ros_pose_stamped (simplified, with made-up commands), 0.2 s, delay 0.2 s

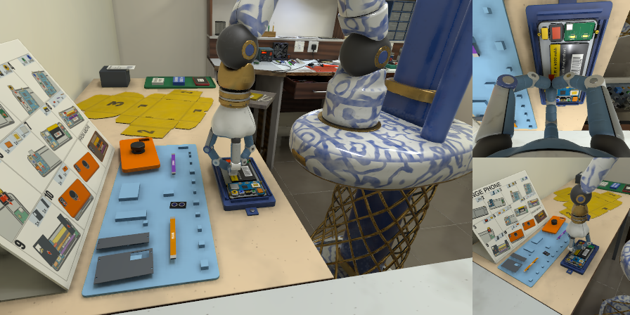R 413 59 38, 1 0 -100, -75 67 -1, 3, tips 0 -10 132, 8 6 132, -7 4 131. Base. Camera 616 563 360, -35 -81 -47, -93 37 5
pose: {position: {x: 0.4134, y: 0.0589, z: 0.0376}, orientation: {x: -0.408, y: 0.913, z: -0.003, w: 0.005}}
gripper: {position: 0.0025}
thumb: {thumb_x: 0.0000, thumb_y: -0.0100, thumb_z: 0.1319}
index: {index_x: 0.0082, index_y: 0.0055, index_z: 0.1320}
middle: {middle_x: -0.0069, middle_y: 0.0038, middle_z: 0.1313}
base: {forward: 0.0000, left: 0.0000, turn_left: 0.000}

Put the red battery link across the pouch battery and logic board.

pose: {position: {x: 0.4017, y: 0.0894, z: 0.0288}, orientation: {x: -0.408, y: 0.913, z: 0.002, w: 0.002}}
gripper: {position: 0.0004}
thumb: {thumb_x: 0.0000, thumb_y: -0.0086, thumb_z: 0.1310}
index: {index_x: 0.0063, index_y: 0.0042, index_z: 0.1308}
middle: {middle_x: -0.0055, middle_y: 0.0036, middle_z: 0.1302}
base: {forward: 0.0001, left: -0.0001, turn_left: 0.000}
